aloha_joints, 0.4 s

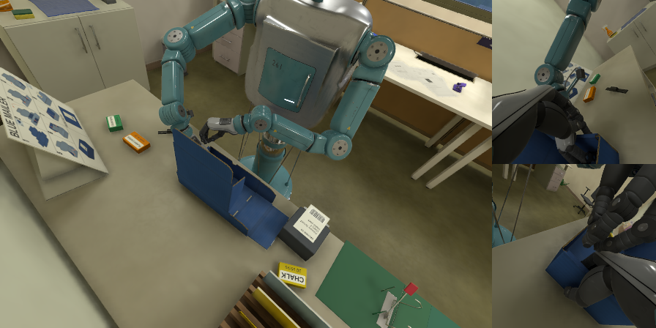R joints 68 30 -89 71 102 -50 -63, 488 -111 21, 0 -5 -100, -2 100 -5, 6, tips 16 39 123, 21 59 125, 4 59 125. L joints 36 12 -57 102 28 -49 6, 441 -106 123, 20 -32 -93, -50 78 -37, 0, tips 14 -44 123, 22 -53 126, 3 -53 125. Torso joints 335. Base. Camera 902 276 728, -58 -27 -77, -56 81 15
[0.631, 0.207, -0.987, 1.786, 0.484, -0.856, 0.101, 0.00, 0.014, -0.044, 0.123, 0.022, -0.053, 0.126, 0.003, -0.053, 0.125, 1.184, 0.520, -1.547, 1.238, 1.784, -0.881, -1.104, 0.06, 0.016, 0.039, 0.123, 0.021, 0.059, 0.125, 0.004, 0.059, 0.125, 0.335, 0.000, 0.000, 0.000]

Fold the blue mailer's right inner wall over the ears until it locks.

[0.608, 0.213, -1.001, 1.728, 0.485, -0.783, 0.073, 0.00, 0.014, -0.044, 0.122, 0.022, -0.053, 0.126, 0.004, -0.052, 0.125, 1.181, 0.517, -1.547, 1.229, 1.784, -0.880, -1.110, 0.00, 0.015, 0.045, 0.122, 0.021, 0.054, 0.123, 0.004, 0.058, 0.124, 0.334, 0.000, 0.000, 0.000]
